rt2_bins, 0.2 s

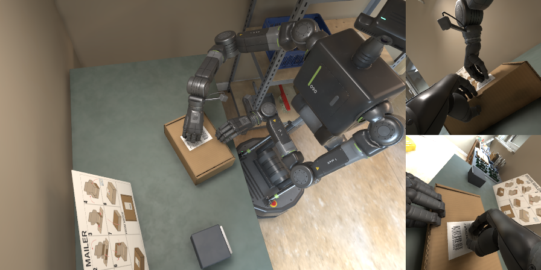R 491 -149 899, 0 -1 -100, 51 86 -1, 14, tips 15 32 124, 21 61 125, 4 61 125, -13 62 122, -28 64 109. L 389 -113 879, 70 2 -72, -72 -2 -70, 23, tips 15 -28 125, 21 -66 125, 4 -67 125, -12 -66 121, -28 -68 110. Base. Camera 802 310 1960, -28 -37 -88, -89 45 9

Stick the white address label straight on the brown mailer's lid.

0 110 129 128 127 129 128 217 128 128 128 128 128 128 128 128 128 128 128 128 128 128 128 128 128 128 128 128 128 197 128 128 128 128 128 128 127 129 128 128 128 128 128 128 128 128 128 128
